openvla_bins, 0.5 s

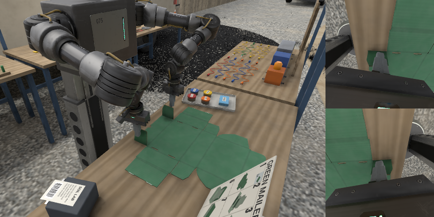R -111 110 941, 1 81 58, -92 -21 32, 0. L 49 -24 1154, -5 87 50, 74 36 -56, 0. Base. Camera 1483, 2 -84 -54

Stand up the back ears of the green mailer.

174 183 75 116 100 120 0 214 148 129 140 156 136 0 128 128 128
